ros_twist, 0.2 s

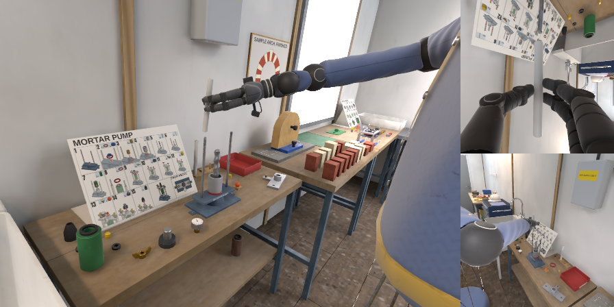R 744 -213 402, 66 68 -31, -71 70 1, 11, tips 0 -16 176, 15 18 179, -15 17 178. Base. Camera 149 402 528, 59 -74 -33, -76 -65 9

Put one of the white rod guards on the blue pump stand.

twist: {linear: {x: 0.001, y: -0.002, z: -0.036}, angular: {x: 0.00, y: 0.00, z: 0.00}}
gripper: {position: 0.000}
thumb: {thumb_x: 0.000, thumb_y: 0.000, thumb_z: 0.000}
index: {index_x: 0.000, index_y: 0.000, index_z: 0.000}
middle: {middle_x: 0.000, middle_y: 0.000, middle_z: 0.000}
cmd_vel: {linear: {x: 0.000, y: 0.000}, angular: {z: 0.00}}
